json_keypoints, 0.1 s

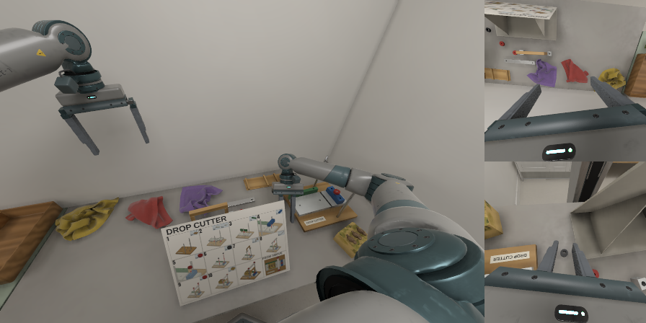R 380 -394 909, -53 28 -80, 47 88 -1, 36. L 683 100 1285, 0 0 -100, 0 100 0, 128. Base. Camera 132 -41 1571, 68 -35 -65, -46 -89 0
{"right": {"points": [444.6, -427.3, 1004.8, 367.3, -418.4, 909.2, 393.5, -369.2, 908.9]}, "left": {"points": [683.1, 99.3, 1404.6, 682.8, 173.6, 1284.8, 682.9, 25.6, 1284.4]}, "base": [0.0, 0.0, 0.000]}

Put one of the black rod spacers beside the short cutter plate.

{"right": {"points": [445.7, -422.6, 1002.8, 367.6, -414.4, 907.9, 393.0, -364.8, 907.6]}, "left": {"points": [682.7, 99.1, 1404.7, 682.5, 173.3, 1284.9, 682.5, 25.3, 1284.6]}, "base": [0.0, 0.1, 0.000]}
